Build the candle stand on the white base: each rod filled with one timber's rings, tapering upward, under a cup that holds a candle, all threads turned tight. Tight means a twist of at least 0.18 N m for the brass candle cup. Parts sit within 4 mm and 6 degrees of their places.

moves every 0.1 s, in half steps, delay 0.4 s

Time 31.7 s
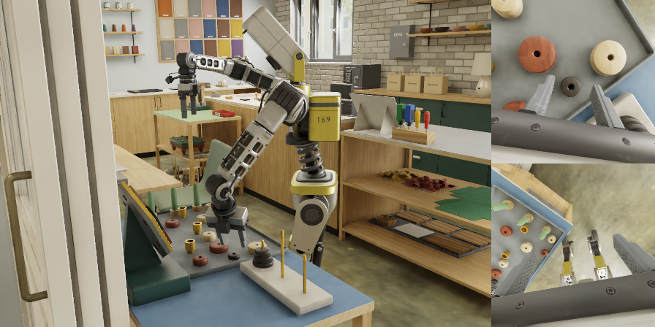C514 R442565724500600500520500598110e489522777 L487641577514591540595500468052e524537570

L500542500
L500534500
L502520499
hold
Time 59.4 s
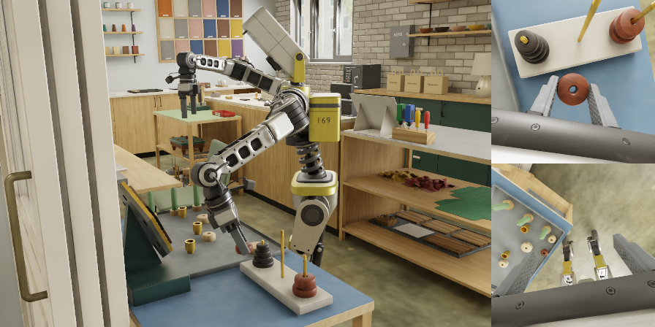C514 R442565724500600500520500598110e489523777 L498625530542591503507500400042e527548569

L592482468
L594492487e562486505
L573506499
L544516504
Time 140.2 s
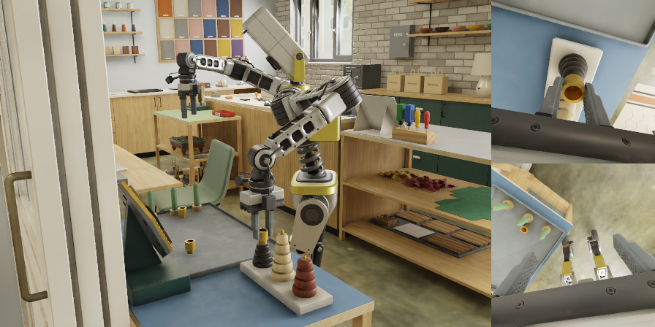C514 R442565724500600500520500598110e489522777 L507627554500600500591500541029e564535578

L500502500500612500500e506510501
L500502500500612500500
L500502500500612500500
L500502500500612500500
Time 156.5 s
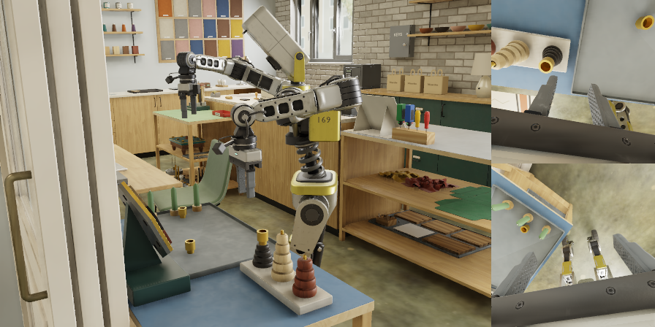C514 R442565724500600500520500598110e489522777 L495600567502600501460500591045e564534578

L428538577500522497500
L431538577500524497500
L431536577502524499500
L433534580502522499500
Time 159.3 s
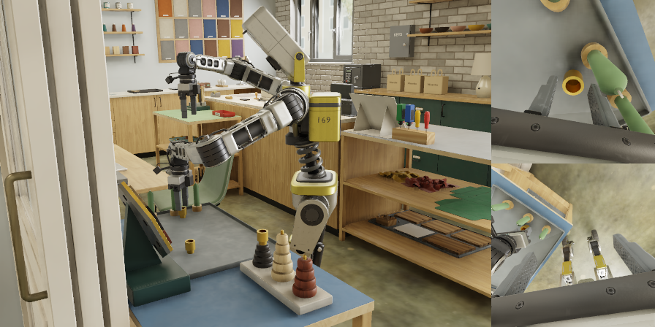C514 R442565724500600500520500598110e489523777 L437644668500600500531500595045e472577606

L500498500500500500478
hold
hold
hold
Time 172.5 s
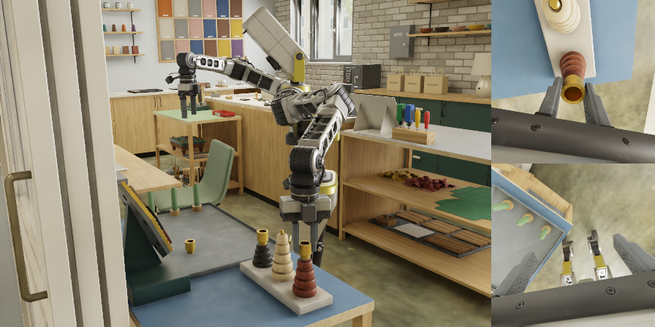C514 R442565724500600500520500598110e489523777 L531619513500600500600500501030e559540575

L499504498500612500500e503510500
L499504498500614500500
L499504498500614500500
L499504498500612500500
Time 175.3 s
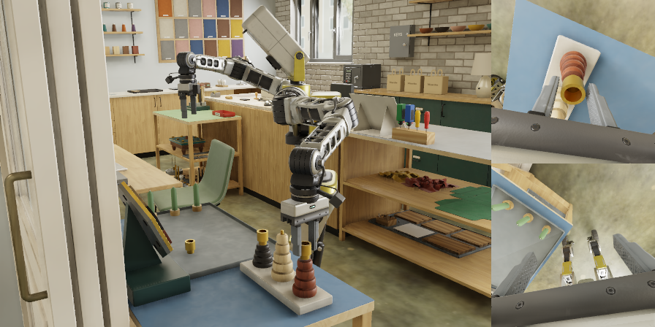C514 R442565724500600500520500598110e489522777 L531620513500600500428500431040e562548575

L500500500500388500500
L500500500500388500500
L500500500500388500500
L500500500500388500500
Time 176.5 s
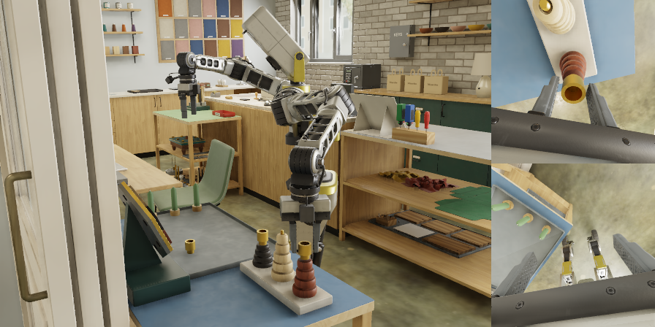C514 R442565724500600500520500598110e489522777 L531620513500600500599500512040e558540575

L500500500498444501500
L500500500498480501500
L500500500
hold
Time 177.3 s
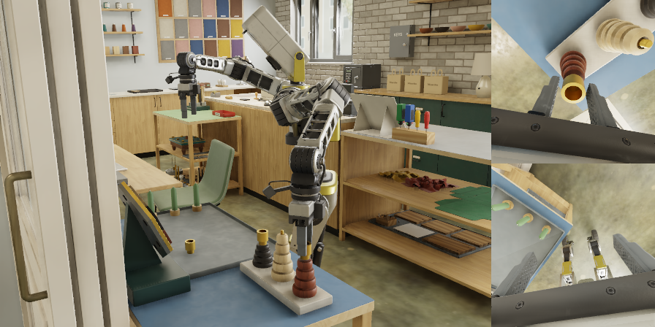C514 R442565724500600500520500598110e489522777 L531619513500600500537500593040e555535574

L500500500500588500500
L500502500500608500500
L500502500500612500500
L500502500500612500500
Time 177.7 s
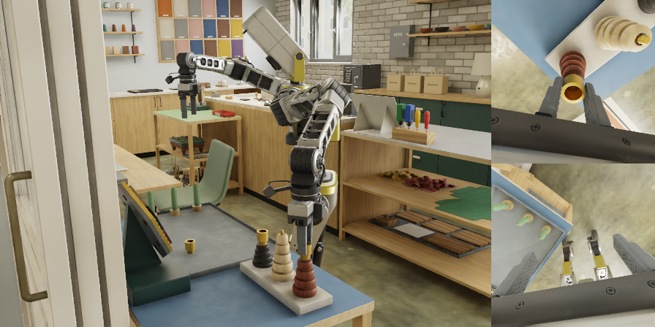C514 R442565724500600500520500598110e489522777 L531619513500600500546500589029e555536574

L500502500500612500500
L500502500500612500500e506510501
L500502500500612500500
L500502500500612500500
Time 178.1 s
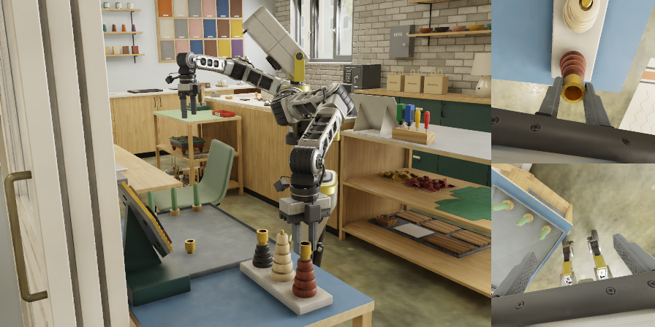C514 R442565724500600500520500598110e489522777 L531620513500600500595500531029e558539575

L500502500500612500500
L500504500500612500500
L500504500500612500500
L500504500500612500500
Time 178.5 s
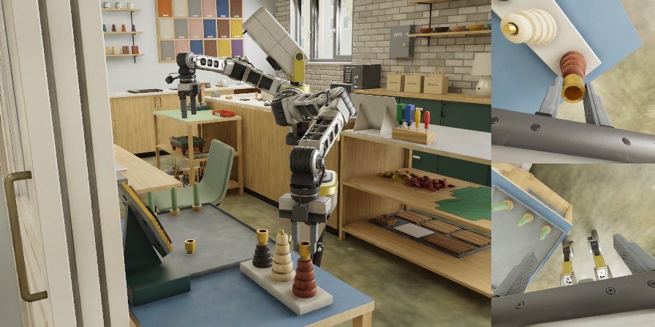C514 R442565724500600500520500598110e489523777 L531620513500600500587500450029e560542575

L500504500500612500500
L500504500500612500500
L500504500500612500500
L500504500500614500500e500502500
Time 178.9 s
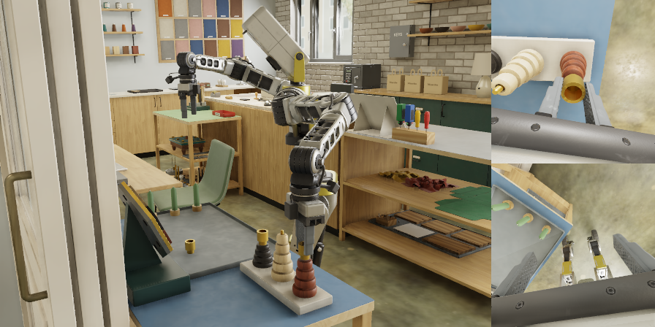C514 R442565724500600500520500598110e489523777 L531620513500600500511500401029e562546575

L500504500500614500500
L500504500500612500500
L500506500500612500500
L499506498500612500500
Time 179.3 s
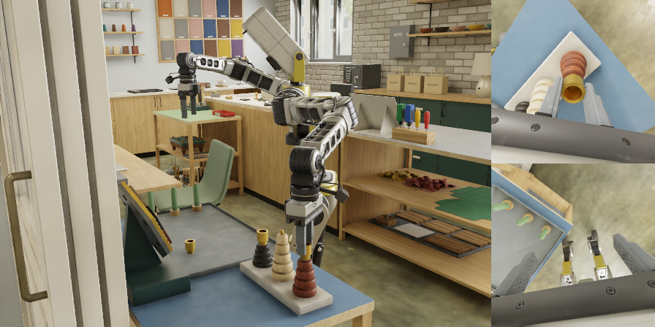C514 R442565724500600500520500598110e489523777 L531620513500600500434500425029e562547575

L499506498500602500500
L499506498500564500500
hold
L499506498500504500500
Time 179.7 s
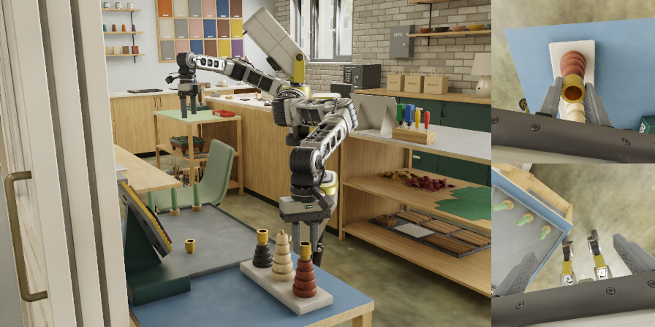C514 R442565724500600500520500598110e489523777 L531620513500600500401500488029e563549575

hold
hold
L499506498500494500510
L499506498500484500500
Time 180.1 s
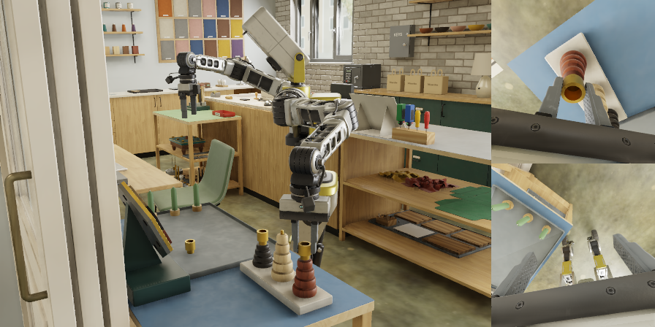C514 R442565724500600500520500598110e489523777 L531620513500600500404500527029e563550576

L500504500500448500500
L500498500500412500500
L500498500500394500500
L500500500500390500500
L500500500500388500500
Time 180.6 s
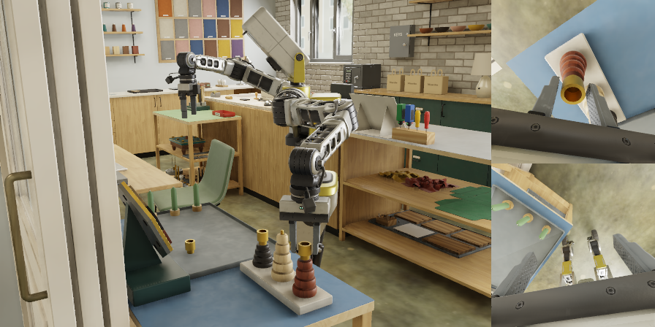C514 R442565724500600500520500598110e489523777 L531620513500600500403500522039e563550575

L500498500500386500500e496486498
L500500500500388500500
L500500500500388500500
L500500500500388500500
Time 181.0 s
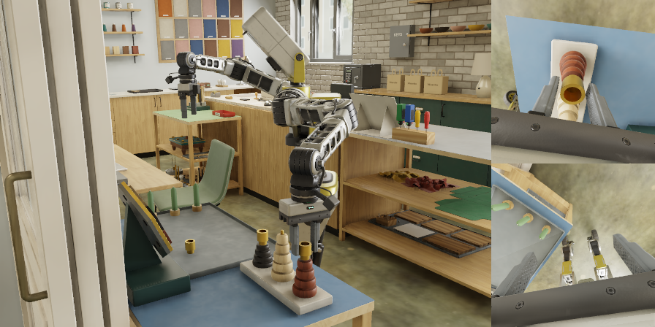C514 R442565724500600500520500598110e489523777 L531620513500600500412500452039e562549575

L500498500500388500500
L500500500500388500500
L500500500500388500500e493482501
L500500500500388500500
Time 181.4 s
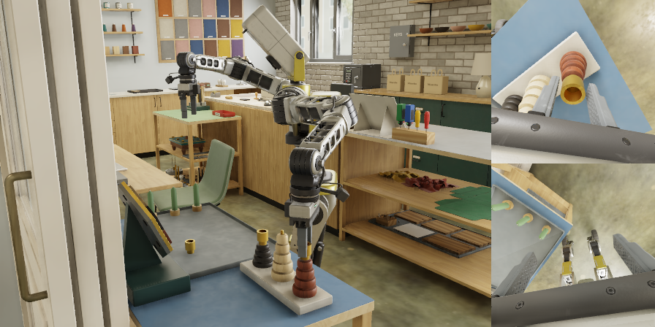C514 R442565724500600500520500598110e489522777 L531620513500600500477500403039e562547575

L500500500500388500500
L500500500500388500500
L500500500500388500500
L500498500501388502500
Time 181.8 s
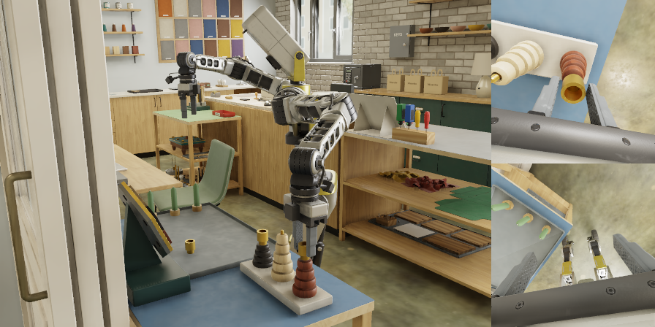C514 R442565724500600500520500598110e489523777 L531620513500600500565500424039e560543575

L500498500500388500500
L500500500500388500500
L500500500500388500500e487480500
L500500500500388500500
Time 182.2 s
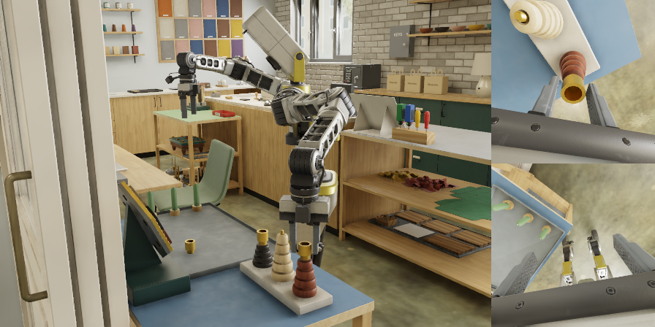C514 R442565724500600500520500598110e489522777 L531620513500600500600500496039e559541575

L500500500500398500500
L500500500500436500500
L500500500500476500500
hold
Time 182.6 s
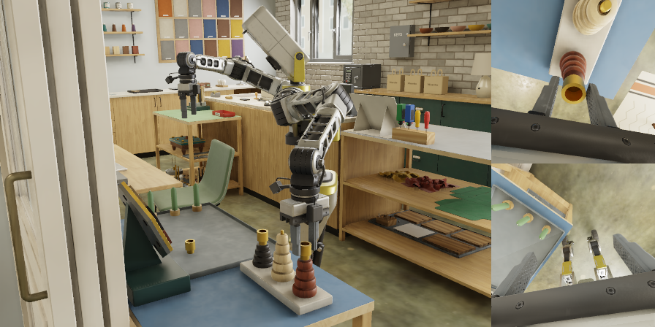C514 R442565724500600500520500598110e489522777 L531620513500600500577500564039e557538574

hold
L500500500500504500485
L500500500500516500500
L500500500500552500500
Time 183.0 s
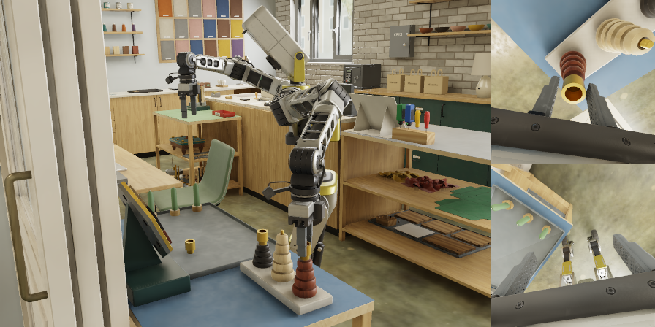C514 R442565724500600500520500598110e489522777 L531620513500600500537500593039e555536574

L500500500498588501500
L500500500498606501500
L499500498500610500500
L499500498500612500500
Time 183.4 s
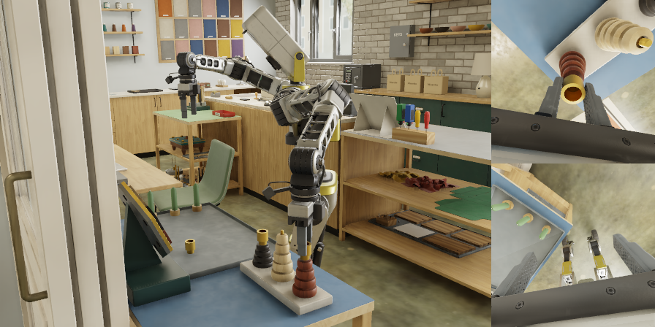C514 R442565724500600500520500598110e489522777 L531620513500600500541500591030e555536574

L499500498500612500500
L499500498500612500500
L499502498500612500500e504508502
L499502498500614500500
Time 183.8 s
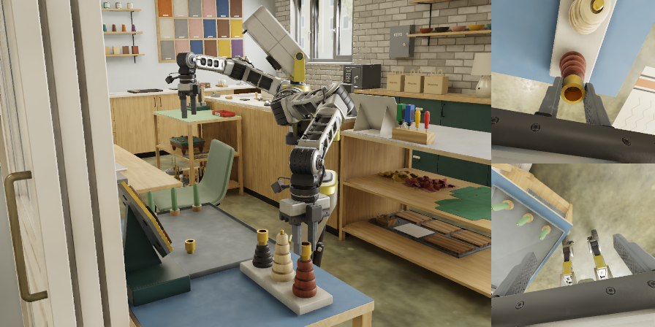C514 R442565724500600500520500598110e489522777 L531620513500600500591500541030e558539575

L499502498500614500500
L499502498500612500500
L499502498500612500500
L499502498500612500500
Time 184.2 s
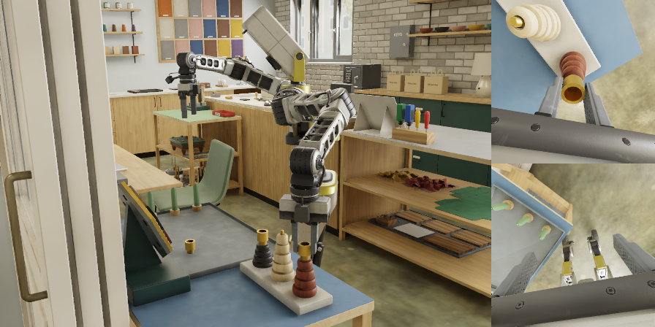C514 R442565724500600500520500598110e489522777 L531620513500600500592500460030e560542575

L499502498500612500500
L499502498500612500500
L499502498500612500500
L499504498500612500500
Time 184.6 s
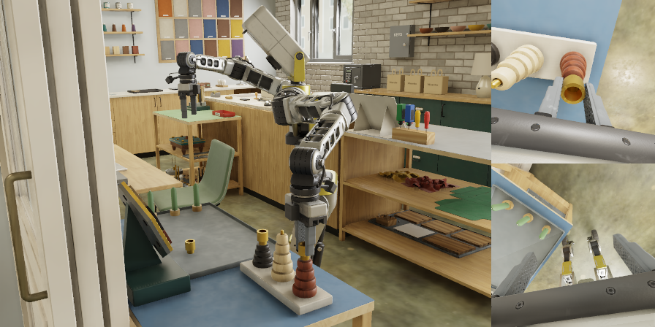C514 R442565724500600500520500598110e489522777 L531620513500600500532500405030e561545575

L500504500500614500500
L500504500500614500500
L500504500500612500500
L500504500500610500500
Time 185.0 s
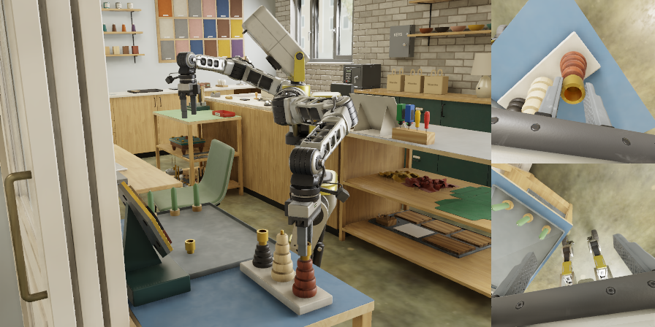C514 R442565724500600500520500598110e489522777 L531620513500600500442500418030e562548575

L500504500500602500500
L500504500500564500500
L500504500500524500500
hold
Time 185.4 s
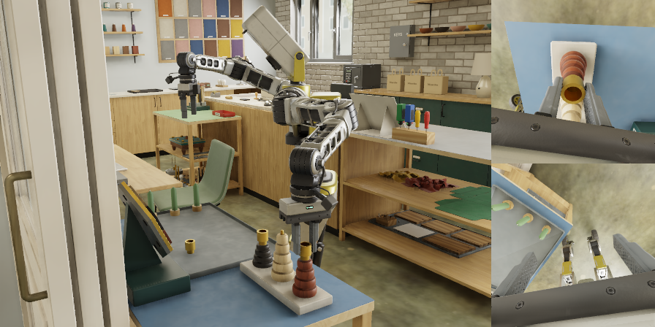C514 R442565724500600500520500598110e489522777 L531620513500600500402500478030e563550575

hold
L500504500500496500510
L500504500500484500500
L500502500500448500500e496490498
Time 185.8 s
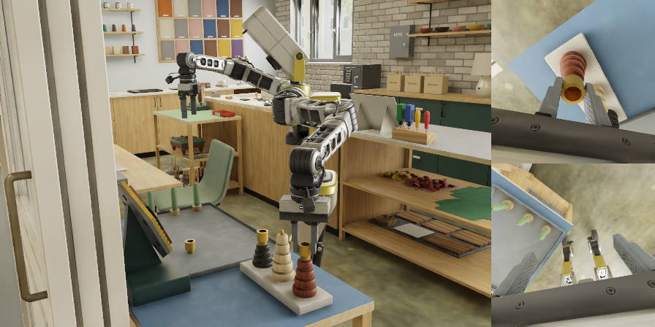C514 R442565724500600500520500598110e489522777 L531620513500600500404500527030e563551576

L498500501500412500500
L500498500500394500500
L500498500500390500500
L500500500500388500500
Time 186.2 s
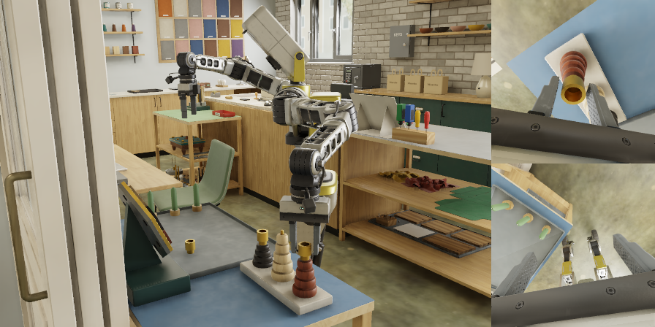C514 R442565724500600500520500598110e489522777 L531621513500600500403500522040e563551576

L500500500500388500500
L500500500500388500500
L500500500500388500500
L500500500500388500500
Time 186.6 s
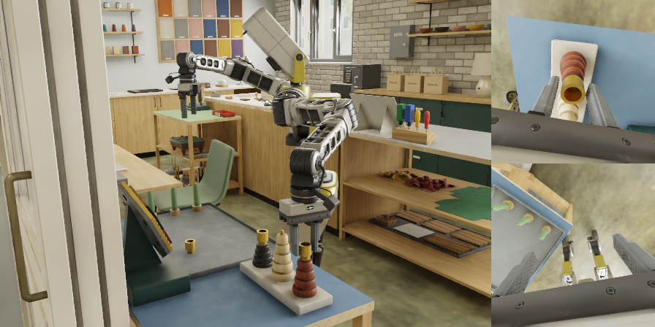C514 R442565724500600500520500598110e489523777 L531620513500600500418500443040e562548575

L500500500500388500500
L500500500500388500500e493484498
L500498500500388500500
L500498500500386500500
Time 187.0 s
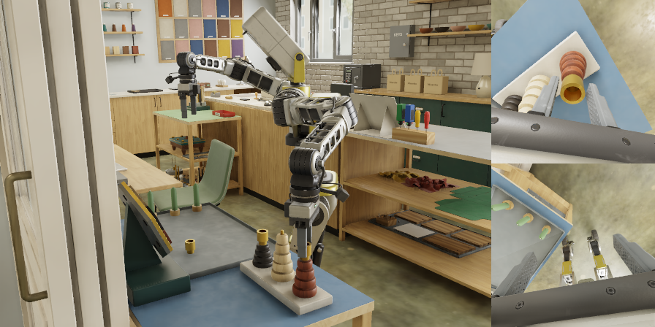C514 R442565724500600500520500598110e489523777 L531620513500600500476500403040e562547575

L500500500500386500500
L500500500500388500500
L500500500500388500500
L500498500500388500500
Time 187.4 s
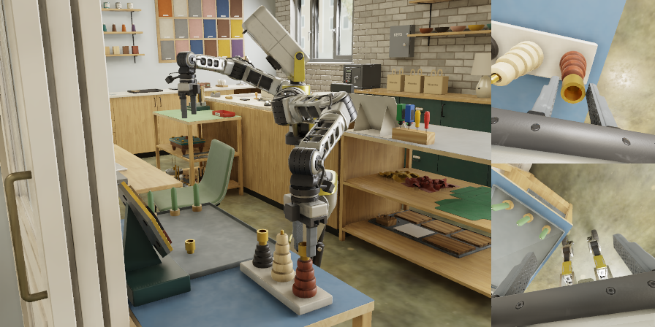C514 R442565724500600500520500598110e489522777 L531620513500600500556500417040e561544575

L500498500500388500500e489482499
L500500500500390500500
L500500500498398501500
L500500500498436501500
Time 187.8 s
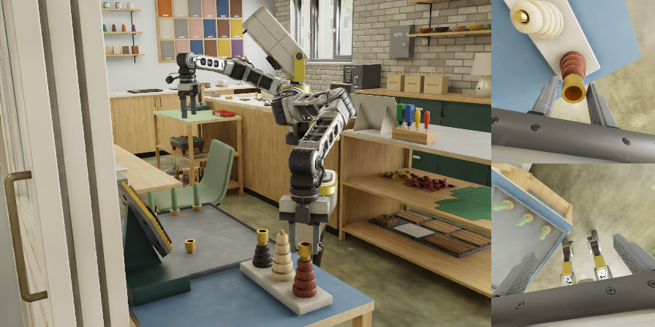C514 R442565724500600500520500598110e489522777 L531620513500600500599500486040e559542575

hold
hold
L500500500500500500500
hold
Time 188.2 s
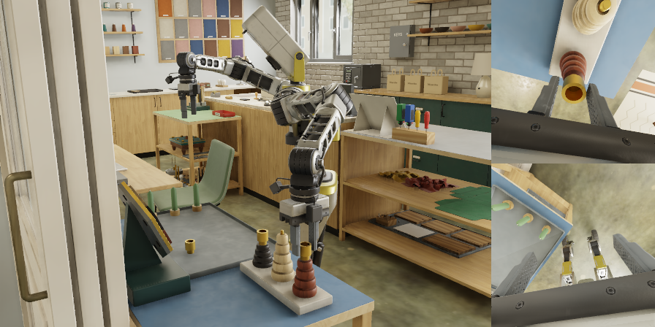C514 R442565724500600500520500598110e489522777 L531620513500600500579500562040e557539574

hold
L500500500500504500484
L500500500500516500500
L500500500500552500500
L500500500500590500500
L500500500500608500500
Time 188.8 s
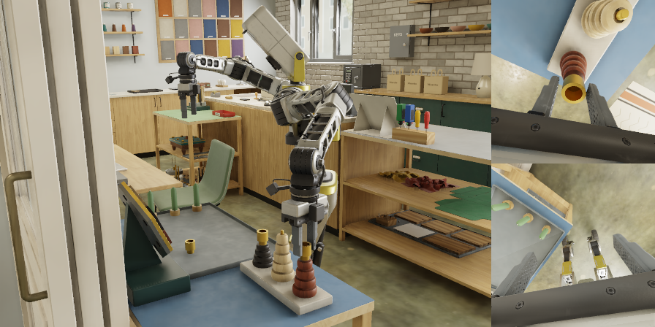C514 R442565724500600500520500598110e489522777 L531620513500600500572500569040e557538574

L500500500500612500500
L500500500500612500500
L500502500500612500500
L500502500500612500500e502508499
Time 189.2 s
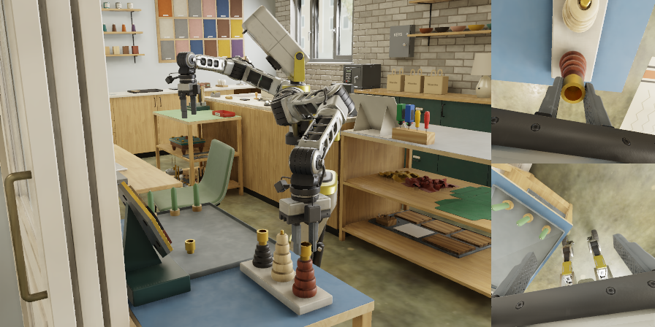C514 R442565724500600500520500598110e489522777 L531620513500600500596500529030e559540575

L500502500500612500500
L500502500500612500500
L500502500500614500500
L500502500500614500500
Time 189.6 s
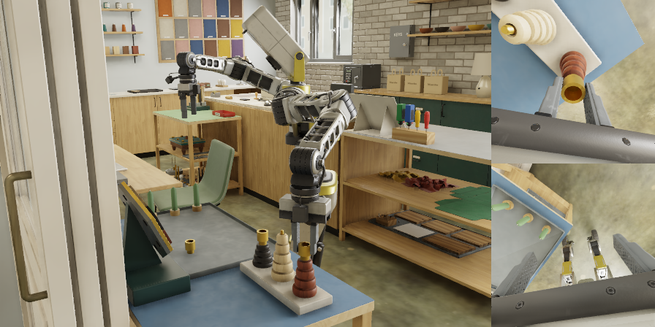C514 R442565724500600500520500598110e489522777 L531620513500600500586500449030e561543575

L500502500500612500500
L500502500500612500500
L500504500500612500500
L500504500500612500500
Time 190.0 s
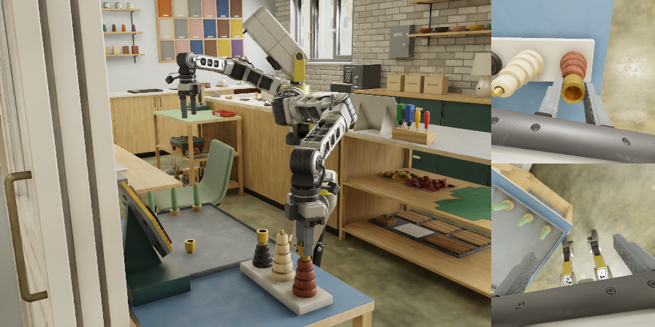C514 R442565724500600500520500598110e489522777 L531620513500600500509500400030e562546575

L500504500500612500500
L500504500500612500500
L499504498500612500500
L499504498500612500500
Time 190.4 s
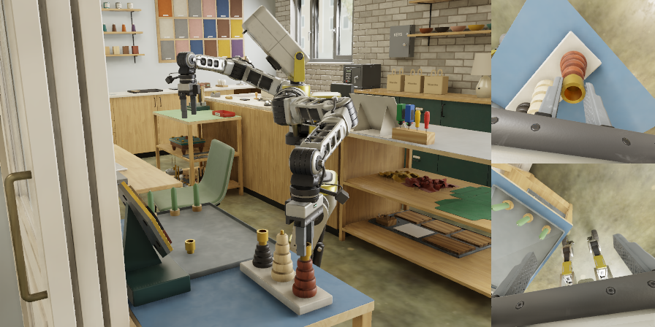C514 R442565724500600500520500598110e489522777 L531620513500600500433500426030e562548575

L499504498500606500500
L499504498500566500500
L499504498500524500500
hold
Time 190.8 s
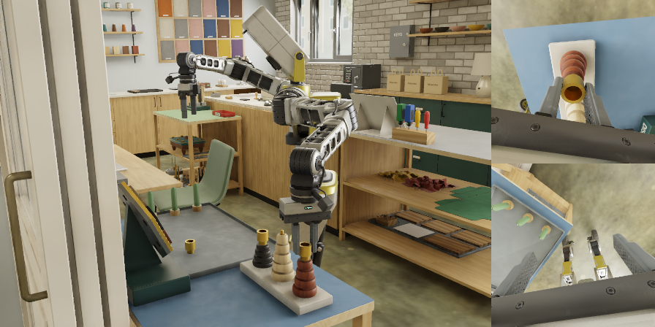C514 R442565724500600500520500598110e489522777 L531620513500600500401500489030e563550575

hold
L499504498500496500510
L499504498500486500500
Re499500498 L500502500500454500500e500490500
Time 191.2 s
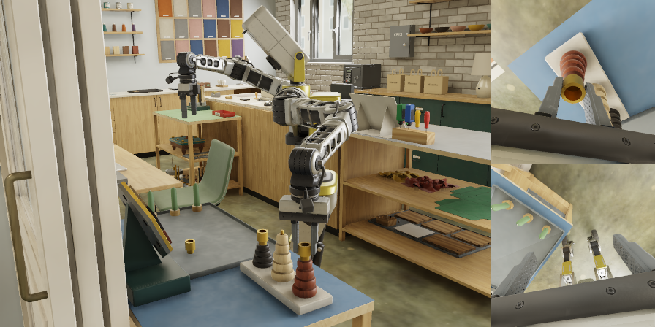C514 R442565724500600500520500598110e489522777 L531620513500600500404500529030e563551575

L500500500498420501500
L500500500500398500500
L500500500500390500500
L500500500500388500500
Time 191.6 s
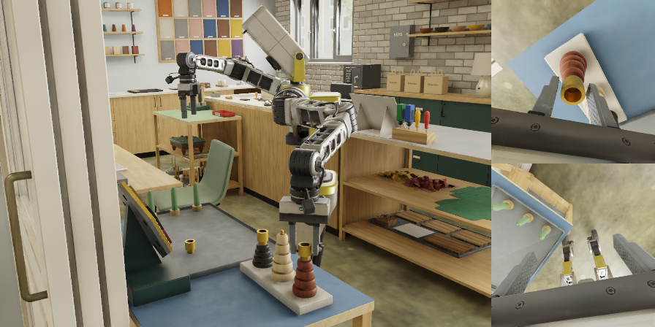C514 R442565724500600500520500598110e489522777 L531621513500600500402500521040e563551575

L500498500500388500500
L500498500500388500500
L500500500500388500500
L500500500500388500500e493484498
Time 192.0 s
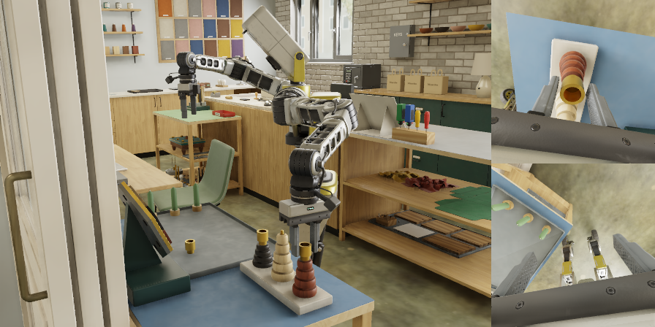C514 R442565724500600500520500598110e489522777 L531621513500600500420500440040e562549575

L500500500500388500500
L500498500500388500500
L500498500500388500500
L500500500500388500500
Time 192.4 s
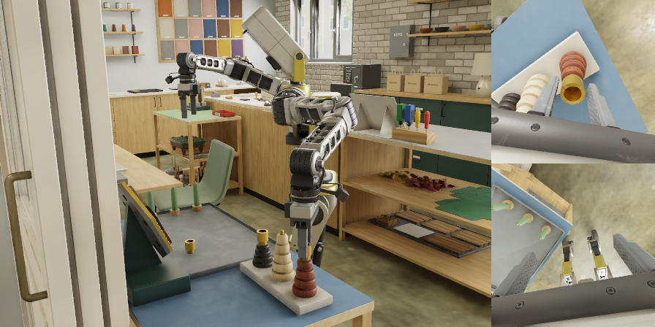C514 R442565724500600500520500598110e489523777 L531621513500600500480500402040e562548575

L500500500500388500500
L500500500501388502500
L500500500500388500500
L500500500500388500500
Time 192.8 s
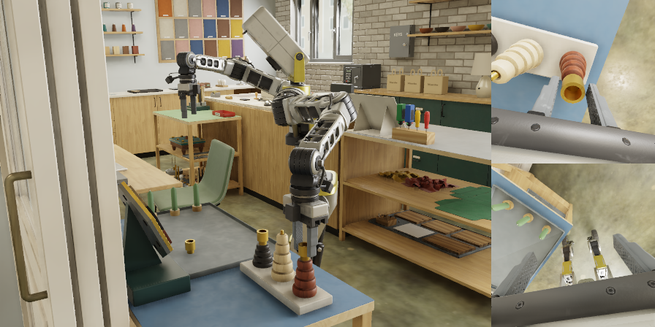C514 R442565724500600500520500598110e489523777 L531620513500600500559500419040e561545575

L498500501500390500500
L500498500500394500500e490480500
L500500500500406500500
L500500500500442500500
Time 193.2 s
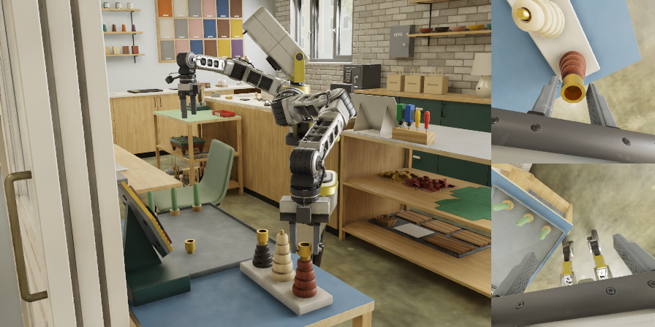C514 R442565724500600500520500598110e489523777 L531620513500600500599500490040e560542575

L500500500500478500500
hold
hold
L500500500498506501484
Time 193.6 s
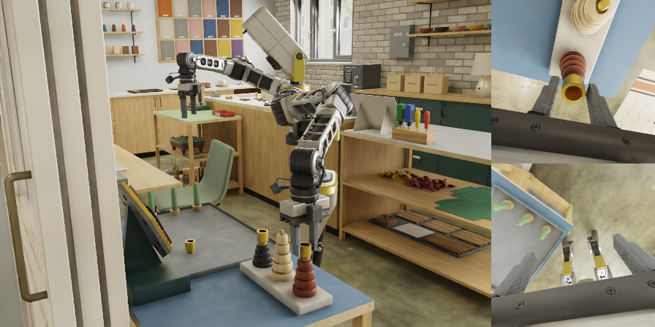C514 R442565724500600500520500598110e489523777 L531620513500600500580500560040e557539574

L500500500498514501500
L499500498500546500500
L500500500500580500500
L500500500500600500500
